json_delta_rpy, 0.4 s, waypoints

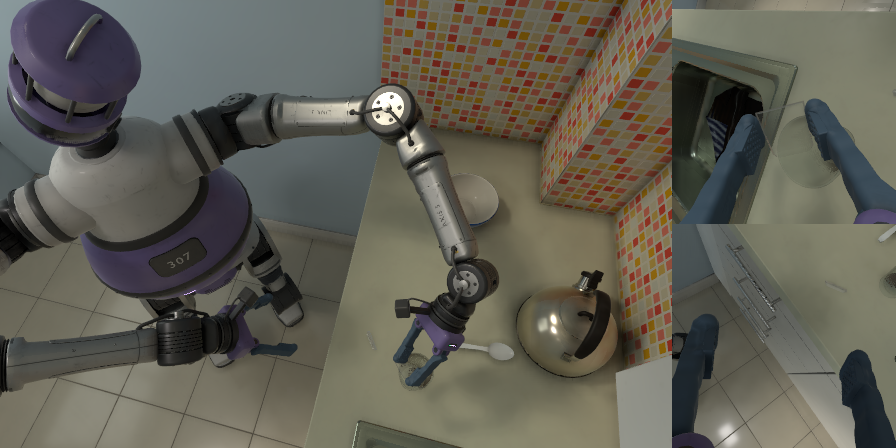R 425 121 142, 3 67 -74, 100 -4 0, 100. L 626 293 144, 20 -68 -70, -90 15 -41, 36. Camera 703 144 952, -44 21 -87, 51 86 -6

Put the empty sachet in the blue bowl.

{"right": {"position": {"x": -0.1, "y": -0.2, "z": 0.0}}, "left": {"position": {"x": 0.7, "y": 0.3, "z": -0.1}, "rotation": {"roll": -1.6, "pitch": 0.7, "yaw": 0.6}, "grip": 0.32}}
